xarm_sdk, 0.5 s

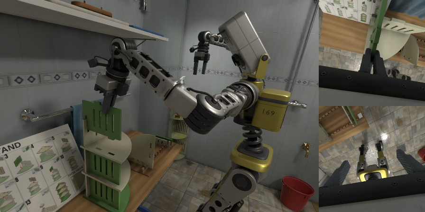R 348 -77 520, 0 0 -100, 0 -100 0, 110. L 355 595 412, 30 6 -95, 20 -98 0, 7. Base. Camera -108 928 602, 57 -77 -28, -79 -61 8
right.set_servo_cartesian([348.1, -77.2, 520.5, -180.0, 0.0, 0.0])
right.set_gripper_position(850)
left.set_servo_cartesian([355.5, 594.9, 411.9, 179.9, -17.9, 11.8])
left.set_gripper_position(58)
base.move(0.0, 0.0, 0.0)

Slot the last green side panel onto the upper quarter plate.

right.set_servo_cartesian([348.2, -77.3, 520.6, -180.0, 0.0, 0.0])
left.set_servo_cartesian([355.3, 594.4, 394.2, 179.8, -18.0, 11.8])
left.set_gripper_position(0)
